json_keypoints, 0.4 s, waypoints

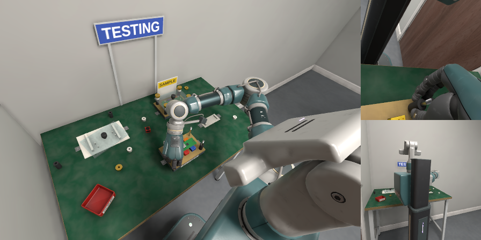R 325 -102 838, -2 0 -100, -68 73 1, 10, tips 14 33 124, 23 56 125, 6 59 125, -10 43 56, -22 41 51. Base. Camera 146 170 1460, 39 -54 -75, -73 -68 12
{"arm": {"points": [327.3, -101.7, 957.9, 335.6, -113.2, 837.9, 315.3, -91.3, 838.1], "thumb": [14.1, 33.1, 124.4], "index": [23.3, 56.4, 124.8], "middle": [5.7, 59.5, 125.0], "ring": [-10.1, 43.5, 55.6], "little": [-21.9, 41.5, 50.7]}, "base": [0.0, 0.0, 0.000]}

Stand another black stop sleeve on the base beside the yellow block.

{"arm": {"points": [325.8, -101.8, 955.0, 332.4, -109.1, 835.0, 318.8, -94.4, 835.0], "thumb": [16.1, 45.1, 121.4], "index": [22.2, 51.7, 123.0], "middle": [5.5, 54.4, 122.7], "ring": [-10.4, 43.0, 55.7], "little": [-21.4, 41.3, 50.9]}, "base": [-0.8, 0.0, 0.000]}
